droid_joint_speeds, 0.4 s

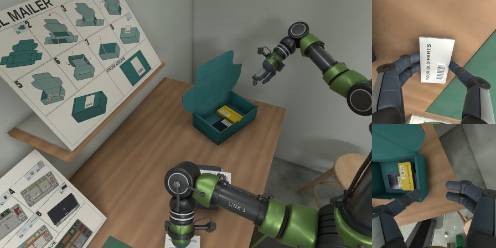R joints 12 16 89 55 -102 79, 596 -203 131, 25 23 -94, 13 -97 -20, 42, tips 0 -30 129, 12 29 131, -12 29 131. L joints 30 -14 108 -38 -106 -76, 281 409 16, 1 0 -100, -77 64 -1, 53, tips 0 37 145, 12 -33 146, -12 -33 146. Torso joints 636. Camera 62 541 740, 59 -41 -70, -58 -82 -1

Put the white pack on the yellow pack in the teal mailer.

[0.00, 0.00, 0.00, 0.00, 0.00, 0.00, 0.67, 0.000, 0.000, 0.000, 0.000, 0.000, 0.000, 0.000, 0.000, 0.000, 0.00, -0.01, 0.18, -0.03, -0.14, -0.11, 0.70, 0.000, 0.000, 0.000, 0.000, 0.000, 0.000, 0.000, 0.000, 0.000, 0.000]
